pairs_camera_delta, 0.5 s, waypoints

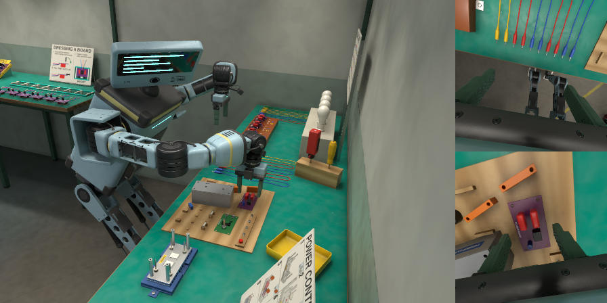R 83 153 1266, -4 90 43, 95 17 -27, 67. L -30 -155 1528, -3 90 44, -31 40 -86, 110. Base. Camera 732, 4 -90 -43

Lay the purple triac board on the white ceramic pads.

R: position x=-2 y=+32 z=+16 rotation rx=+0.0 ry=+0.1 rz=-0.2 | L: position x=+0 y=+0 z=+0 | base forward=+0 left=+0 turn_left=+0.0
